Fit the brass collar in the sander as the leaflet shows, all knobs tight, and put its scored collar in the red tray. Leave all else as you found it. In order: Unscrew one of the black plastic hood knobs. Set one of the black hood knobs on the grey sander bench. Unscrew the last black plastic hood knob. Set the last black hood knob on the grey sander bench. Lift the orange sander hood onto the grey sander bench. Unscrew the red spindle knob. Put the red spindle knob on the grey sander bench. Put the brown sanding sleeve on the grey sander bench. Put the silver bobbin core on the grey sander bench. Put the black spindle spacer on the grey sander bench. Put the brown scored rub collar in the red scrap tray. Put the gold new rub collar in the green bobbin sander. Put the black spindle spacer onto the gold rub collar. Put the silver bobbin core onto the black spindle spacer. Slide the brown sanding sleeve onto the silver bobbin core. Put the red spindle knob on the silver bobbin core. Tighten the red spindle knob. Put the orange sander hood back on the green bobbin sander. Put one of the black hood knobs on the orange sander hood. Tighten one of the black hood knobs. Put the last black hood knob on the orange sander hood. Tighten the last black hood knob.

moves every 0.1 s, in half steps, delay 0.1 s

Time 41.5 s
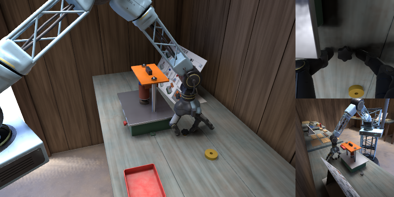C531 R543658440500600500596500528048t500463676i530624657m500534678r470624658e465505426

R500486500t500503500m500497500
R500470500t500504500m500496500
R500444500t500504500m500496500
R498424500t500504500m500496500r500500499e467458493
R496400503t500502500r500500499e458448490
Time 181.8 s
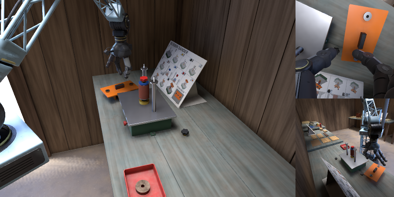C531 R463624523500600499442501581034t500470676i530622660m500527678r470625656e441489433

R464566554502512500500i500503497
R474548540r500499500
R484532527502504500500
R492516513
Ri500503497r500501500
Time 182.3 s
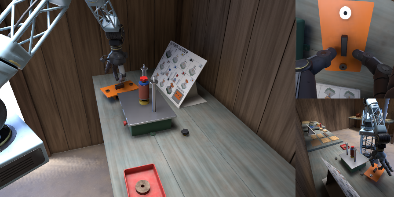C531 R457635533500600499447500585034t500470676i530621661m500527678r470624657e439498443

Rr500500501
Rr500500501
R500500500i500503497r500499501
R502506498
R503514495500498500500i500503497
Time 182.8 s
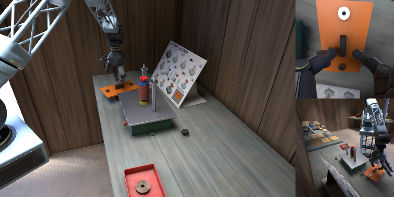C531 R457636533500600500447500585034t500470676i530619662m500527678r470624658e439498443

R503526493i500503497r500501499
R503536495i500503497
R502534498i500503497
R500522498
R500510498i500505496
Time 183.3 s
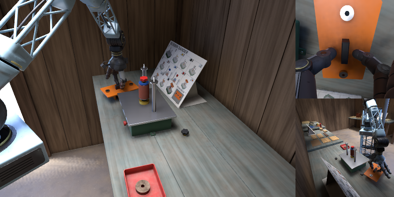C531 R457644532500600499447500585034t500470676i530616665m500527678r470623658e440502445

hold
hold
Rt500503500i500506494m500498500
R500500500t500507500m500494500
Rt500510500m500491500
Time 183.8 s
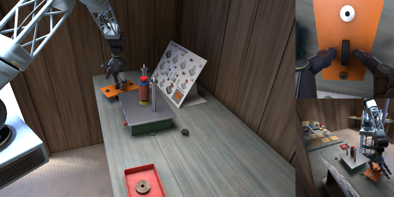C531 R457644532500600500447500585030t500472676i530620661m500525678r470623658e441502445

Rt500512500m500489500
Rt500505498i500505496m500494498r500501499
Rt500514495i500502498m500480492r500498502
Rt500522489i500498501m500467482r500495504
Rt500527487i500494505m500462478r500492507
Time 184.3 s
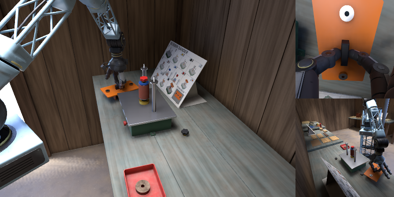C531 R457644532500600500447500585010t500482675i530618663m500515677r470621661e441502446

Ri500493505m500463479r500491507
Ri500495503r500493505
Ri500496503r500494504
Ri500494504r500495504
Ri500493504r500494504
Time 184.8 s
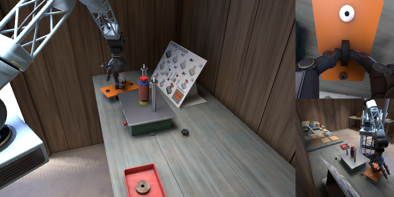C531 R457644532500600500447500585009t500483675i530610669m500515677r470609669e441502446

Ri500497502
Ri500498501r500497501
R500496500i500497502r500499500
Ri500497501r500499501
Ri500498501r500495503
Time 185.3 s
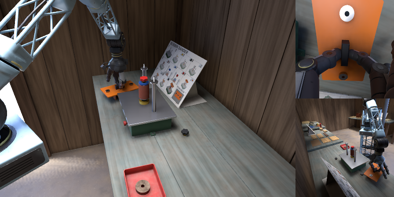C531 R457644532500600500447500585009t500483675i530603673m500515677r470605672e441502445

Ri500499500r500496502
Ri500496502r500501499
Ri500496502r500501499
R500488500i500496502r500498501
R500476500
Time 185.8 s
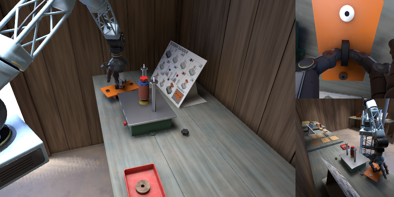C531 R457644532500600500447500585009t500483675i530599675m500515677r470602673e440502445

R502458500502506500500
R502440498500514500500i500498501r500498501
R501424496500522500500
R503410495500530500500
R509404491500534500500
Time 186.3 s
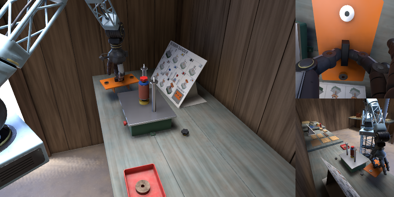C531 R458627531500600500461500592009t500483675i530597676m500515677r470599675e436492439

R512402486500536500500
R513404482498538500500
R517406479498540500500
R522410474500540500500
R524414470500540500500
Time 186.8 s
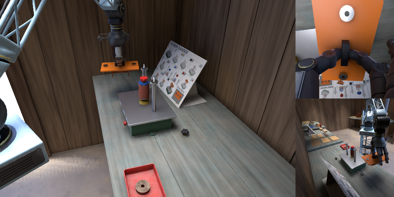C531 R462601526500600500496500600009t500483675i530597676m500515677r470599675e429480429

R527420466500542500500
R529426463498540500500
R534432457498540500500
R538436454500540500500
R541442447500540500500
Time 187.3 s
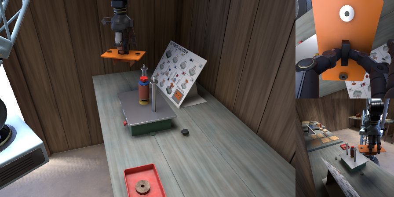C531 R470582515500600500535500594009t500483675i530597676m500515677r470599675e425471418

R542446445500540500500
R546452441498540500500
R547456438498542500500
R551462434500542500500
R554466429500542500500
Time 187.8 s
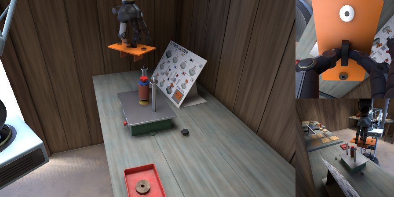C531 R483570499500600500568500573009t500483675i530597676m500515677r470599675e422464408

R554472429500538500500
R551480434498534500500
R544490443498528500500
R537502452500524500500
R532514459500522500500
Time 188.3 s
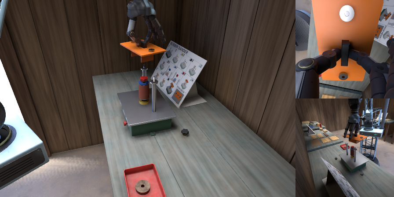C531 R496567482500600500587500549009t500483675i530597676m500515677r470599675e422461401

R525524466500518500500
R521540475500518500500
R515552480498518498500
R508560489498516498500
R501560496500514500500
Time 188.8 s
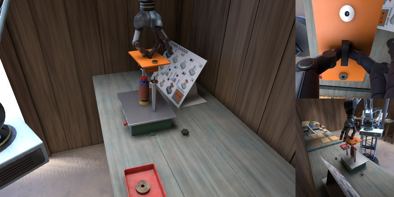C531 R501579476500600500594500533009t500483675i530597676m500515677r470599675e425463403

R501550496
R502534498500504500500
R500518500
hold
hold
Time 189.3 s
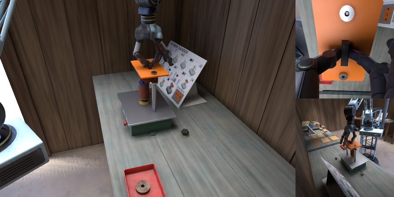C531 R501588476499600499596501529009t500483675i530597676m500515677r470599675e428465406

hold
hold
hold
R500500500502500500500
R500506500
R502508500502500500500
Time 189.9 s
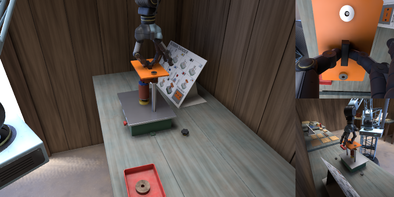C531 R501588476500600500596500529009t500483675i530597676m500515677r470599675e428465405

R502508500
R500508500
R498510500
R498510500
R500508500
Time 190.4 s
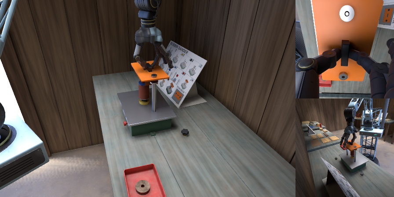C531 R501591476500600501596500529009t500483675i530597676m500515677r470599675e428466406

R500504500
hold
hold
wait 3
R500500498
hold
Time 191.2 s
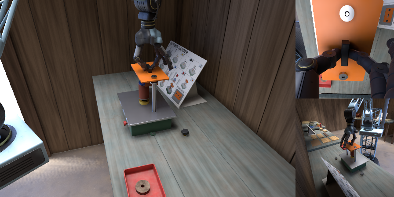C531 R501592476500600501596500529009t500483675i530597676m500515677r470599675e429466406

hold
hold
R500502500
R500508500
R500510500
R500510500t500519492m500471486r500499500
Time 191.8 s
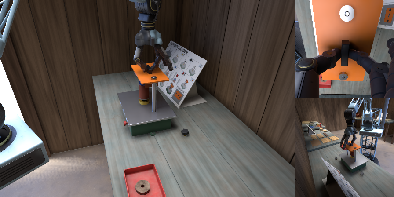C531 R501594476500600501596500529009t500483675i530597676m500515677r470599675e429467407

Rt500507497m500490496
R500500500t500499500m500500501r500501500
Rm500501500r500501500
Rt500499500
R500502500m500500499
Rt500497500m500502500
Rt500492500i500509495m500507500r500508495
Rt500488500i500516490m500511500r500514491
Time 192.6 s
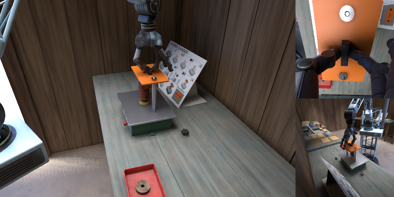C531 R501595476500600501596500529015t500480675i530597676m500519677r470599675e430467407

Rt500487501i500517490m500508501r500515490
Rt500488501i500516489r500516489
Rt500491501i500514490r500513490
Rt500496501i500511491m500499500r500510492
Rt500507499i500503497m500490497r500502498
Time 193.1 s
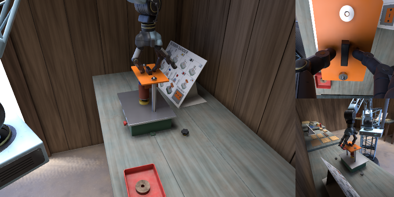C531 R501595476500600501596500529037t500467675i530620661m500527678r470620661e430467407

Rt500517496i500497502m500478492r500495504
Rt500526492i500494505m500467485r500492506
Rt500499501i500507494m500509503r500503497
Rt500491503i500511490m500516505
R498498498t500488504i500510491m500519506
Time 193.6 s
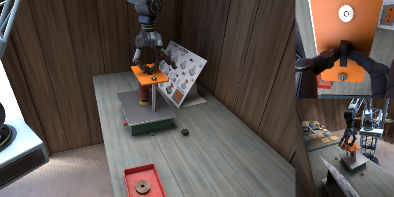C531 R501595476500600501596500529015t500478673i530618663m500517675r470619661e430467407

Rt500492502m500510502
R500498500t500494502i500503497
R500488500t500492501i500503497m500506500
R500472500t500489501m500507500
R502454498t500494500i500503497m500504500
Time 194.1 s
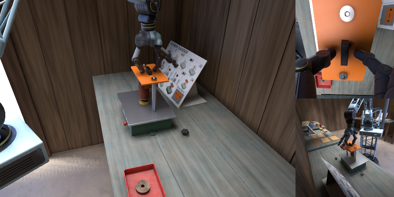C531 R501593476500600501596500529042t500466677i530621660m500532679r470624657e428466406

R503446495t500498499
R513458490i500503497r500501500
R524474482
R540490468i500503497
R556494453i500503497
